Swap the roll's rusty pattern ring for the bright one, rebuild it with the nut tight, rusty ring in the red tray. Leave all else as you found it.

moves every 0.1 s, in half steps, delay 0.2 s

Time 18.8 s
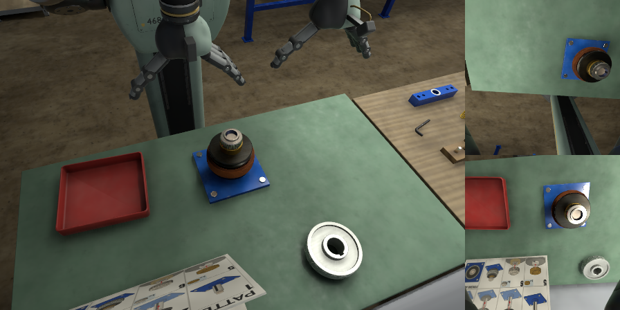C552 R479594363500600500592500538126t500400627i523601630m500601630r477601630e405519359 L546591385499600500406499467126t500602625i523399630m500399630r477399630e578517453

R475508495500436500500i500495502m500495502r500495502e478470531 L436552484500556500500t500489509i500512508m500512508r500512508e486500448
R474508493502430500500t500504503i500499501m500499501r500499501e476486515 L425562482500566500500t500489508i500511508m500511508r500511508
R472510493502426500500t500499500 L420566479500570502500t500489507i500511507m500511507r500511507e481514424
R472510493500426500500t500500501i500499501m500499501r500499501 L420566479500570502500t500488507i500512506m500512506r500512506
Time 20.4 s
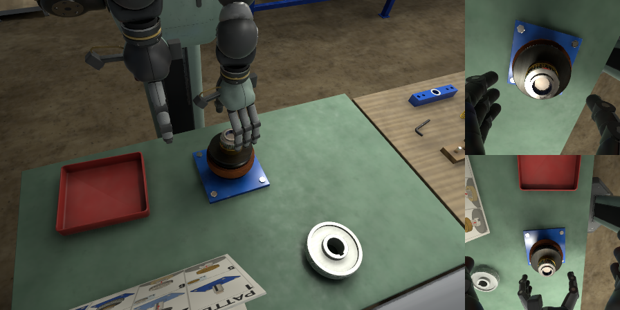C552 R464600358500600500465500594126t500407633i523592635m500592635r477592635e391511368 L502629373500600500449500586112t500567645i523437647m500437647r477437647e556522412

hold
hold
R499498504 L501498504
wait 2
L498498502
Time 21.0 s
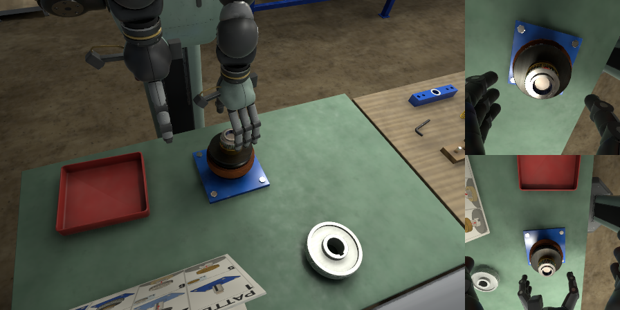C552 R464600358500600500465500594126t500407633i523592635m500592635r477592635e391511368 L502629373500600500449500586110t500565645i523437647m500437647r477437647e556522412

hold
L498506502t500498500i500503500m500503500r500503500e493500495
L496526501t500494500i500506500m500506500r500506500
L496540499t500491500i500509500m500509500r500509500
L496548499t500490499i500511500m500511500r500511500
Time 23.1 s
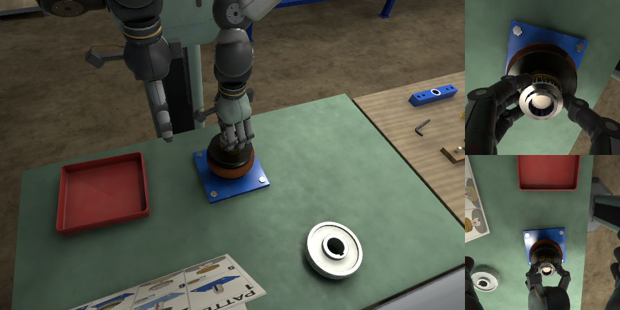C552 R464600358500600500465500594126t500407633i523592635m500592635r477592635e390511368 L501640372500600500449500586051t500533645i523478647m500464646r477472647e555527406

L500498502500462500500t500472490m500516497r500521494
L500498502500436500500m500515497
L500498502500412500500e507512496
L500498502500398500500
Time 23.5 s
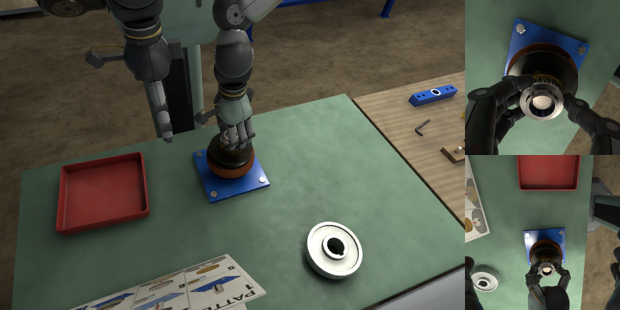C552 R464600358500600500465500594126t500407633i523592635m500592635r477592635e390511368 L501640372500600500439500579049t500533645i523480646m500467646r477474647e555528406

L500498502500394500500
L500498502500392500500
L500498502500390500500
L498498502500390498500e507514495
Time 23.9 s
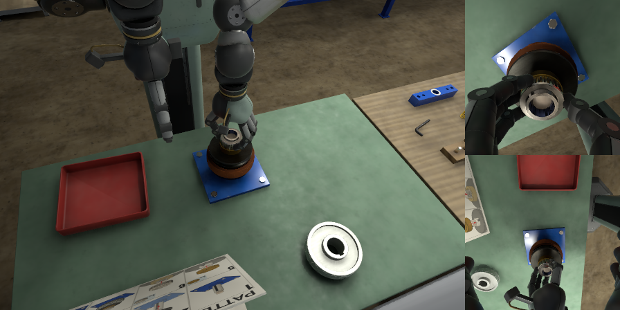C552 R464600358500600500465500594126t500407633i523592635m500592635r477592635e390511368 L501640372500600500402500518049t500533645i523480646m500467646r477474647e557531405

L498498502500390498500
L498498502498392500500
L498498502498392500500
L498498502500392500500e505514497
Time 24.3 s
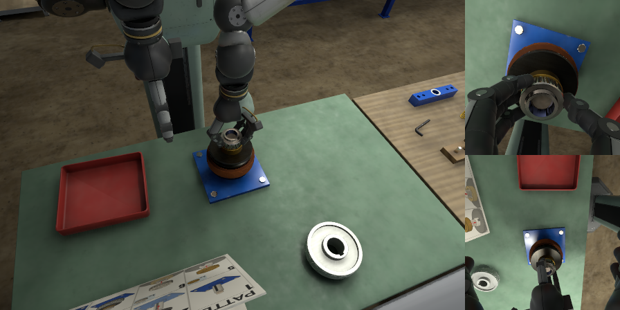C552 R464600358500600500465500594126t500407633i523592635m500592635r477592635e391511368 L502640372500600501421501439048t500532645i523480647m500466646r477474647e560535404

L498496502500392500500
L496496503500398498500
L496498503500414498500
L496498501498440500500
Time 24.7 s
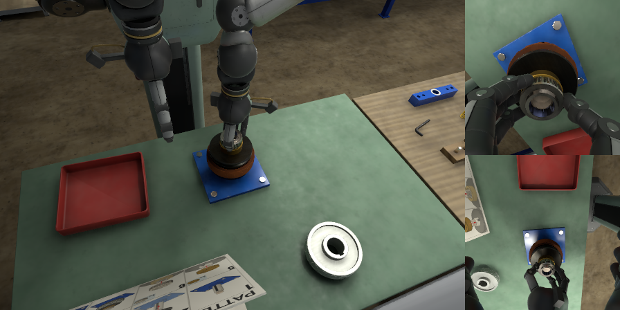C552 R464600358500600500465500594126t500407633i523592635m500592635r477592635e391511368 L502640372500600501491500400048t500533645i523480647m500467646r477474647e562539404

L496498501498470500500
hold
hold
L494494499t500476492i500514495m500513497r500518495
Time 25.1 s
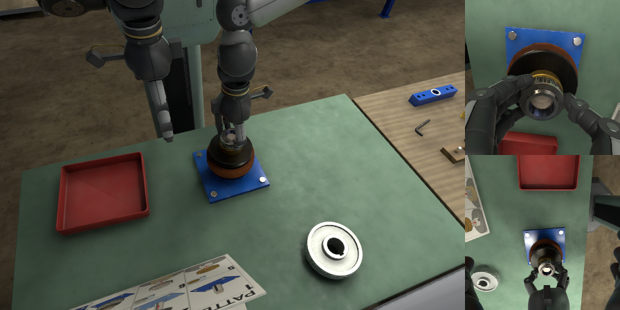C552 R465600359500600500465500594126t500407633i523592635m500592635r477592635e390511368 L502640373500600500537500407049t500533645i523480647m500467646r477474647e563541404

L492494500t500490498i500506499m500505500r500508499
L490494502t500501500i500499500m500499500r500499500
L493494507
L506494531m500499500r500499500
L519494555t500499500i500499500m500498500r500498500e530492529
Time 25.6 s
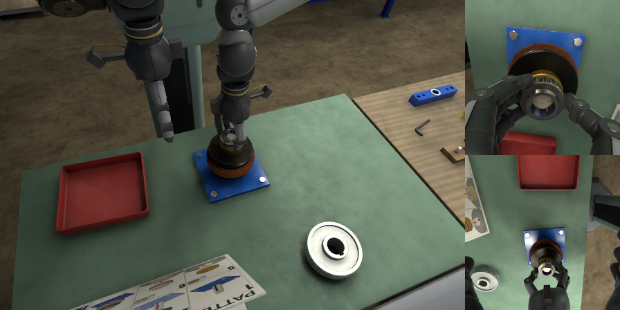C552 R465600358500600500465500594126t500407633i523592635m500592635r477592635e391511368 L502640373500600500538500407052t500535645i523480647m500466647r477474647e563541404

L511496575t500496499i500497500m500497500r500497500e521492524
L488498582t500495499i500492500m500494500r500492500e508494511
L455498570t500495499i500486500m500491500r500487500
L431496544t500500499i500481500m500489500r500486500
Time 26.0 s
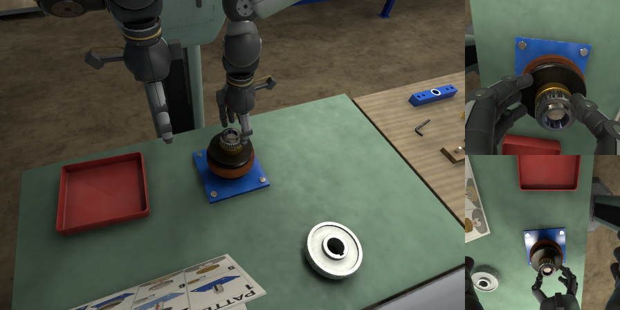C552 R465600358500600500465500594126t500407633i523592635m500592635r477592635e390511368 L505639381500600500539499408064t500547645i523479647m500465646r477473647e568540408

L427498512t500508500i500480500m500488500r500486499
L438500488t500513500i500483500m500487500r500487499
L461498469t500514501i500485500m500487500r500488500
L484498460t500514500i500487499m500488500r500488500
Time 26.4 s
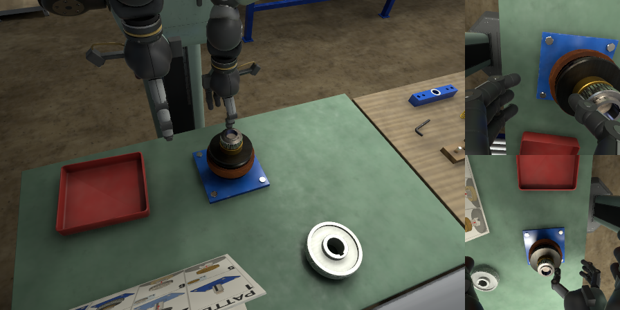C552 R464600359500600500465500594126t500407633i523592635m500592635r477592635e390511368 L492639391500600500538500407076t500546644i523458647m500452647r477457647e558539401

L513498461t500517500i500488500m500488500r500488500
L537498468t500521499i500488500m500488500r500488500
L557500491t500527496i500488500r500488500e538496529
L571502517i500489500m500490499r500489500
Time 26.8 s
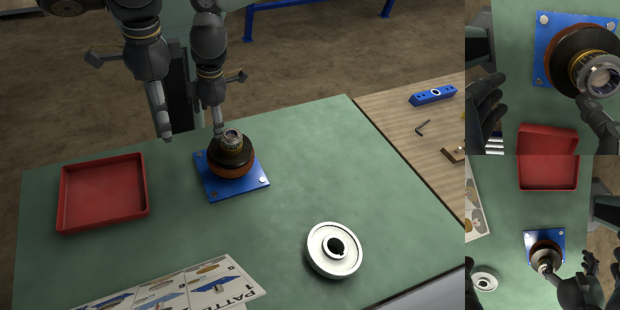C552 R464600358500600500465500594126t500407633i523592635m500592635r477592635e391511368 L488639384499600500536501407097t500553646i523444647m500439647r477444647e555539399

L562500545t500513495i500492500m500489497r500492500
L540498559t500503499i500493500m500492498r500493500
L509498566t500496502m500497499
L479498559t500493504i500497500m500501501
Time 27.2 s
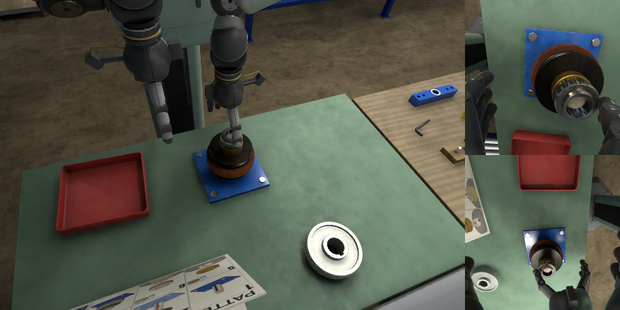C552 R465600358500600500465500594126t500407633i523592635m500592635r477592635e391511368 L499639384499600500536500407126t500582640i523430647m500426646r477430647e565539406

L453498540t500489506
L434500519t500485508m500503502
L425500490t500483509
L417498463t500480510
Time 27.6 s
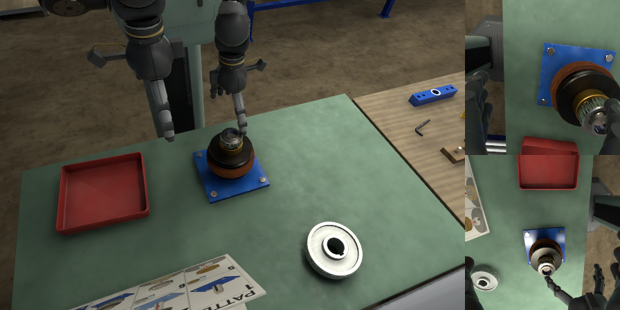C552 R465600359499600500465500594126t500407633i523592635m500592635r477592635e391511368 L499638396501600499541499409126t500587638i523426647m500423645r477426647e565538406

L489498496500500498500i500499499m500500499r500499499 B500500500
L492500500502506500500t500483507m500500499 B500500500
hold
Lt500498501m500499500
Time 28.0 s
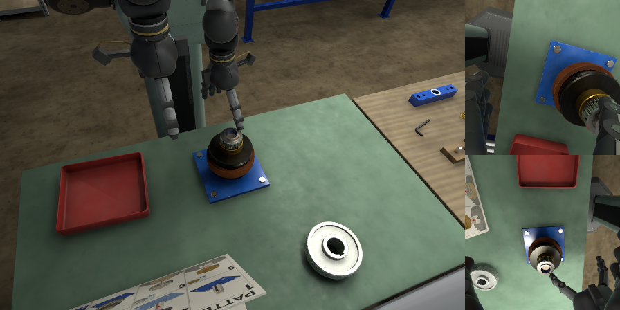C552 R466600360499600500465500594126t500407633i523592635m500592635r477592635e390511368 L496638397505600498551496414126t500580643i523426647m500426647r477426647e557536402

Lt500507497
L503498505t500512495
L501494504501510504500t500506497i500502501m500501501r500501501
L495482507502516508500t500499498i500506501m500505501r500505501
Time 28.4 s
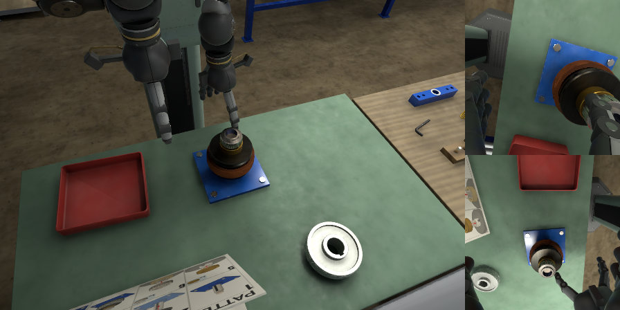C552 R464600358500600500465500594126t500407633i523592635m500592635r477592635e391511368 L495638396505600499551497414125t500567648i523425646m500425646r477425646e558537402

L491468508502526510500i500509501m500508501r500509501
L496456501502546508500t500497499i500511500m500511500r500511500
L501456494500568502500t500497500i500504500m500504500r500504500
L505472485500588500500i500503499m500503499r500503499e503480516
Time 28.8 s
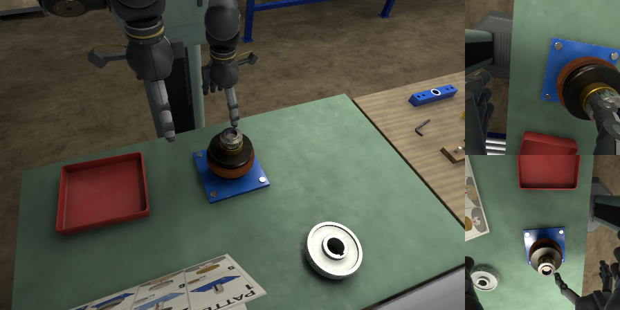C552 R465600359500600500465500594126t500407633i523592635m500592635r477592635e391511368 L495635397500600500541500409123t500569645i523430647m500429647r477430647e563536406

L507486476502602500500t500498500m500502500e500486508
L509494472502608500500t500498500e498494502
L509498472500610500500t500498500i500502500r500501500e496496501
L507498472498610500500t500501499i500501500m500500499e496494501
